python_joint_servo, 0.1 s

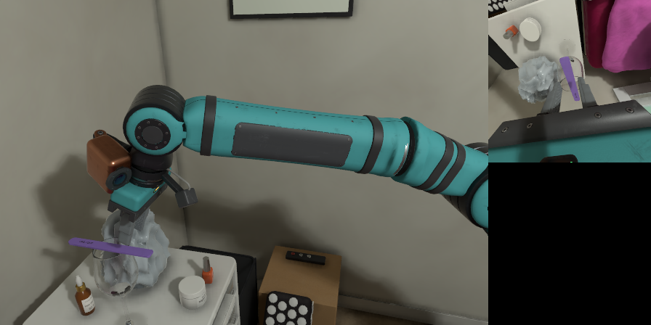R joints -66 35 44 -8 80 20, 492 893 255, 26 27 -93, -72 70 0, 32. Camera -80 956 632, 81 -41 -43, -47 -88 -4
arm.servo_j([-1.151, 0.613, 0.761, -0.132, 1.403, 0.352])
arm.gripper.move(0.032)

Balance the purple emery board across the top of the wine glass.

arm.servo_j([-1.163, 0.562, 0.772, -0.135, 1.446, 0.358])
